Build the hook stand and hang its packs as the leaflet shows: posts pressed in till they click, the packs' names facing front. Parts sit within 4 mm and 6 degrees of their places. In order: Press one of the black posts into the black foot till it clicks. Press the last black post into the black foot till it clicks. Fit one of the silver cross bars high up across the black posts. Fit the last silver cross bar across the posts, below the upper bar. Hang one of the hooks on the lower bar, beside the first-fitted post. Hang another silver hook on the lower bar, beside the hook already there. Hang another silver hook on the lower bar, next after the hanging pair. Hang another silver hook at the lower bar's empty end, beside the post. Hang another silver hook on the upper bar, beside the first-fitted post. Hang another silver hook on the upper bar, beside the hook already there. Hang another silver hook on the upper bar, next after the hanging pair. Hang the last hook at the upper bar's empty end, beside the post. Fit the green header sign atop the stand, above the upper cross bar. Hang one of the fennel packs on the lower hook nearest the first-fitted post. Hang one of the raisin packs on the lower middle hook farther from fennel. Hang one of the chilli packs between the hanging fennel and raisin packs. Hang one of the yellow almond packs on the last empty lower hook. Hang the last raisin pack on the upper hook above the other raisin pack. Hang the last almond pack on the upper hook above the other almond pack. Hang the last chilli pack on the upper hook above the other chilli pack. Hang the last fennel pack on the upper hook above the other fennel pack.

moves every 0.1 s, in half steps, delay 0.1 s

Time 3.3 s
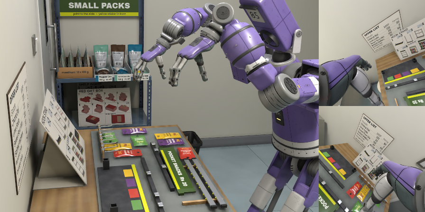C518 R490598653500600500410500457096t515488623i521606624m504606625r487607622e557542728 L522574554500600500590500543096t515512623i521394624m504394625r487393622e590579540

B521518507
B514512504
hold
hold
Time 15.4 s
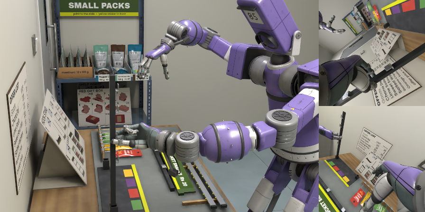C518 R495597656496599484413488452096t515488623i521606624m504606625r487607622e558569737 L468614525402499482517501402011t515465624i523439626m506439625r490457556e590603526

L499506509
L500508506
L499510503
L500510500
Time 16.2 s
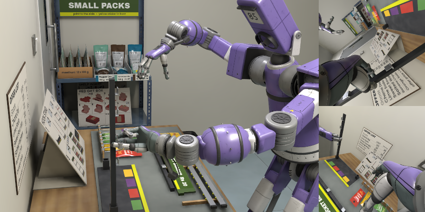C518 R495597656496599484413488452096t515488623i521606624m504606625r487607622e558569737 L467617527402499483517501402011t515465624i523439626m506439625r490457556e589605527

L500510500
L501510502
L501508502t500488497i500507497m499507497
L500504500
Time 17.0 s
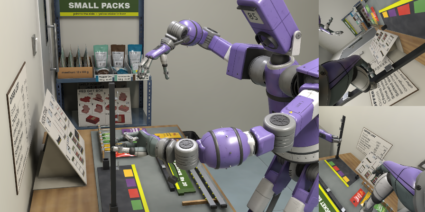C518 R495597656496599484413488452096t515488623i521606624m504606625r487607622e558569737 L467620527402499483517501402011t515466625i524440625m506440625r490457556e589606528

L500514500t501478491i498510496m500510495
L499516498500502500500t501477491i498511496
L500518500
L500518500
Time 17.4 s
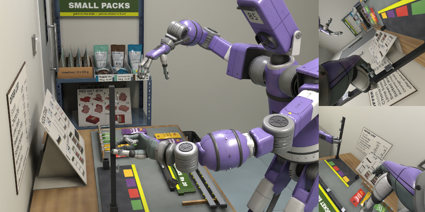C518 R495597656496599484413488452096t515488623i521606624m504606625r487607622e558569737 L467623527401499483517501401010t515465624i524440625m507440624r490457556e588608529

L498516501499500498500
L499514498
L499518498
L499520498
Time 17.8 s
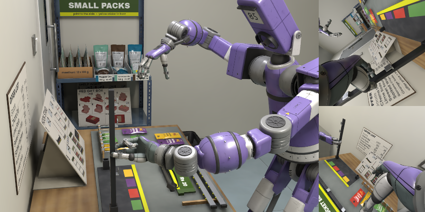C518 R495597656496599484413488452096t515488623i521606624m504606625r487607622e558569737 L467625527401499484516501401010t514465624i524440625m506440624r490457556e587609531

L499518498
Lt505478492
hold
hold
hold
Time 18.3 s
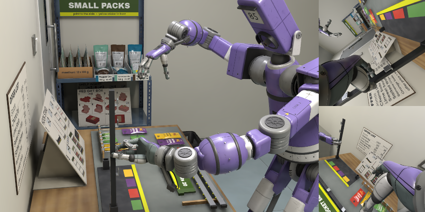C518 R496597656496599484413488452096t515488623i521606624m504606625r487607622e558569737 L467626527401499484516501401010t512465624i524440625m506440624r490457556e586609531

Ri501500500r500492501
Ri502500500m501500500r500462496 Lt507477492m499511496
Ri502500500m502500500r502437471
Rr502447450
Rr503473454
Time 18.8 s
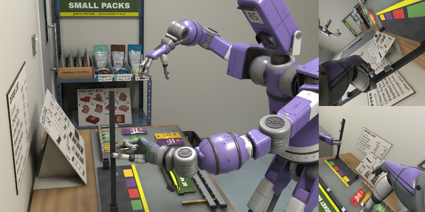C518 R496597656496599484413488452096t515488623i523605624m505606625r488553606e558569737 L467626527401499484516501401010t512465624i524440625m506440625r490457556e587609531

Rr501495473
hold
Rr500501495 Lt508477491
R499518498497496497500t500505501i501491501m500494500 L499512498t504488497i499506499m500505498
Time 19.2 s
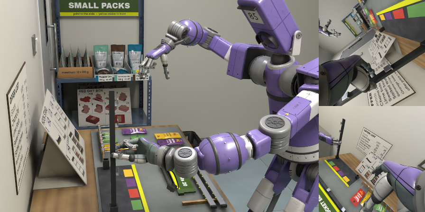C518 R496597656496599484413488452096t515488623i523606624m506606625r490540568e558569737 L467626527401499484516501401010t512465624i524440625m506440625r490457556e587609531

R502546499492488490500t500511501i501486501m500489500r500500499 L499504498t499500500i500501500m500501500
R504578494488480485500t500511501i500486500m500488500 L515502501t500501500i500499500m500499500
R506600487488478485500t500512500i500489500m500488500 L546504505t500501500i500498500m500498500
R512606479491484486500t500512500i500488500m500488500 L572500487498498501500t500501499i500498499m500498499
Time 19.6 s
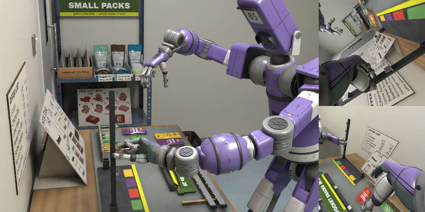C518 R496608655504597478417491444079t515499624i524590625m506595625r490540566e556582738 L469626527401500483517501401014t512468625i524439625m506438625r490457556e589609529

R517610471493490487500t500513500i500487500m500488500 L579492453495494504500t501505500i500496500m500496500r500501502
R516608462499498492500t500513500i500488500m501488500e493548486 L562486418491488505500t502510500i500490500m500491500r500501505
R513606453504506494500t500511500i500488500m501488500e486556478 L539488397487486507500t502512500i500487501m500488501r500501505
R512600445510516499500t500510500i500493500m500488500e474578458 L523490388487484507500t502509500i500492500m500492500r500501506
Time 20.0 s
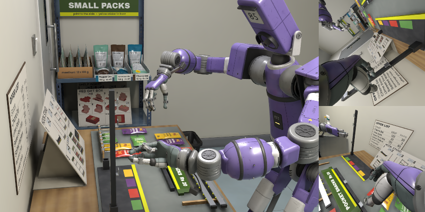C518 R500631648513596475420496440048t515514624i524575625m506580625r490540566e554601736 L483624515403496477523497403027t513474625i524432625m506432625r490458559e605611518

R513592436516524503500t500509500i500495500m500493500 L518492391489486506500r500501505
R514590427522532507500t500508500i500497500m500495500 L516492403489486504500m501499500r500501504
R513582419527540511500t500503500m500496500 L514490425491488503500
R511578419527542511500t500499500i500499500m500499500 L509496454r500500501
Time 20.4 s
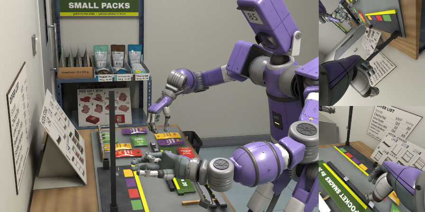C518 R502651634508599485410500456029t515525624i524568625m507570625r490540566e548620724 L487622493406490468533490406040t515481625i524426625m506426625r490460565e605609518

R510580428526540512500t501507498i499495499m500495498r500500499 L503500480r500500501
R508578450520530510500t500502500i500499500m500499500r500501500 L499500496501498502500
R506570475513516506500t500506499i500497499m500497499r500500499
R502550495t499498501i500502501m500502501r500500501 L501500502
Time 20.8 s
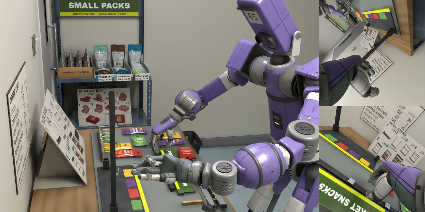C518 R504667622499600501402499479023t516528624i523565625m506566625r490540566e543638700 L487622489407489466535489407040t515481625i524426625m507426625r490460566e603609518

R501524502
R501508502
Rt500499500
hold
hold
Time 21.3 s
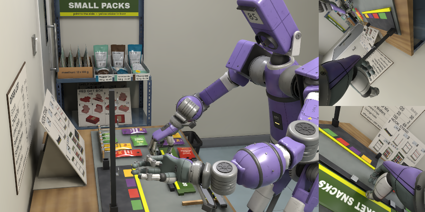C518 R504671621498600502402499480026t515527624i523567626m507568625r490540567e544640698 L487622489407489466535489407040t515481625i524426625m507426625r490460566e604609518

hold
R491504480499500503500
R484508461498500507500
R487514464
R493518481
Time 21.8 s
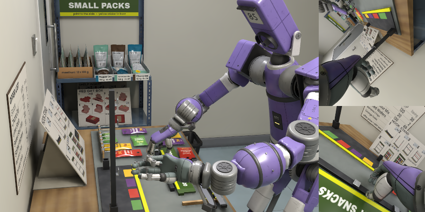C518 R501673617496600501402496480026t515526624i523567626m507568625r490540567e544642694 L487622489407489466535489407040t515481625i524426625m507426625r490460566e604609518

R498514494
hold
hold
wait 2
R500502500
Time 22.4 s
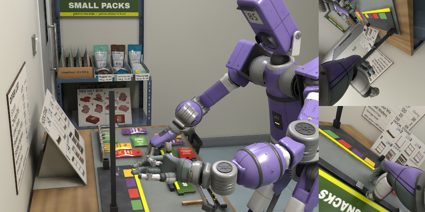C518 R501675615495600501402496480026t515527624i523567626m506568625r490540567e544643692 L487622489407489466535489407040t515481625i524426625m507426625r490460566e604609518

hold
hold
hold
R500502500
R500504500t501499501
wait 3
R490504497
R480504497t501498500
R475504496
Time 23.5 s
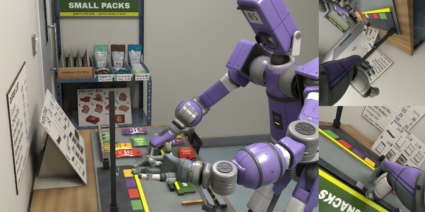C518 R501675615496600501402496480027t515525625i523567626m506568625r490540567e544643692 L488622489407489466535489407040t515481625i524426625m507426625r490460566e604609518

R474502499t501503499
R486494509t501505499
R502486523499500498500t500506499
R513486529501500496500e500484530
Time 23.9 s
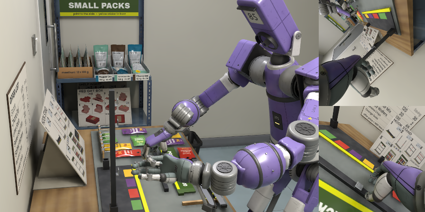C518 R496674615496600501402496480029t516524625i523567626m506568625r490540567e543642691 L487622489407489466535489407040t515481625i524426625m507426625r490460566e604609518

R513492531t499501500
R509496520501500497500
hold
hold
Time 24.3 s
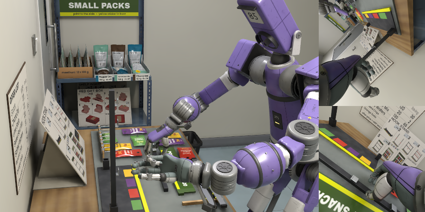C518 R499673621498600502402499480026t515527624i523567626m506568625r490540567e544640697 L487622489407489466535489407040t515481625i524426625m507426625r490460566e603609519

hold
hold
R502514487500506500500
R504526475500510500500
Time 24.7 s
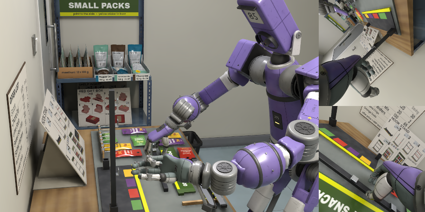C518 R499672621498600502402499481026t515527624i523567626m506568625r490540567e543639697 L487622489407489466535489407040t515481625i524426625m507426625r490460566e604609519

R505530479
R503526490
R502516499
R500506500
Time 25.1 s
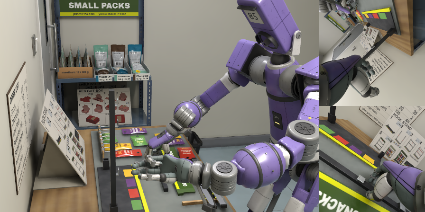C518 R500678617499600502401499485026t515527624i523567626m506568625r490540567e545643692 L487622489407489466535489407040t515481625i524426625m507426625r490460566e604609519

hold
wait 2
R500502500
hold
R500502500
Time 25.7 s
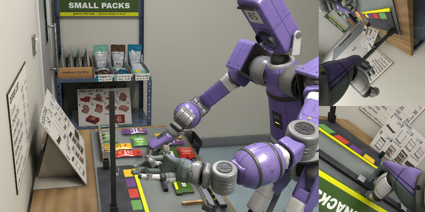C518 R500679617498600502401499484026t515527624i523567626m506568625r490540567e545643692 L487622489407489466535489407040t515481625i524426625m507426625r490460566e604609519

hold
Ri501500499
hold
Rt500499500
hold
Rt500502500i500499500m500497500
Rt500504500i499496500m500495500
Rm500495500
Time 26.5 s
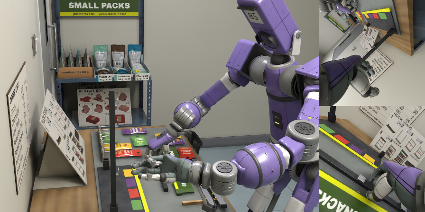C518 R500679617499600502401499484025t515527624i524567625m506567625r490540567e545643692 L487622489407489466535489407040t515481625i524426625m507426625r490460566e604609519

Rt500505500i500496500m500495500
Rt500505500i500497500m500495500
Ri500496501m500495500
Rt500503500m500495500
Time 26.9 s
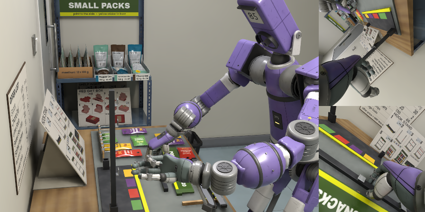C518 R500679617499600502401499484017t515530625i524562625m506561625r490540567e545643692 L488622489407489466535489407040t515481625i524426625m507426625r490460566e604609519

R498502501t500501500i500495500m500499500
Ri500493499
Rt500501499i500495499
Rt501510498i499497499m499495498r500500499
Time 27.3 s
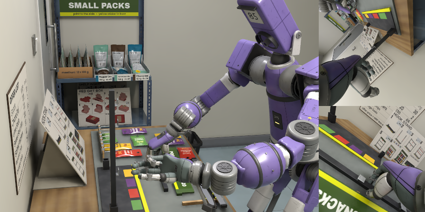C518 R500678617499600502401499484014t515529625i524558626m507559626r490540567e545643692 L487622489407489466535489407040t515481625i524426625m507426625r490460566e604609519

Rt501518495i498494498m499492497r500500497
Rt502523493i498492497m499490496
Rt502521493i498491496r500500497
Ri498490496r500500497
Rr500500497
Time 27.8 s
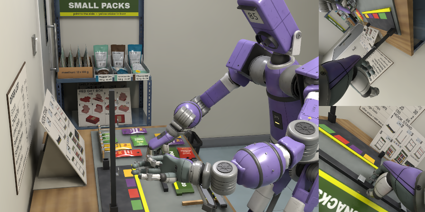C518 R500679617499600502401499484011t515532625i523557626m506557626r490540564e545643692 L488622489407489466535489407040t515481625i524426625m507426625r490460566e604609519

Rr500500497
hold
Rr500501497
R498482501
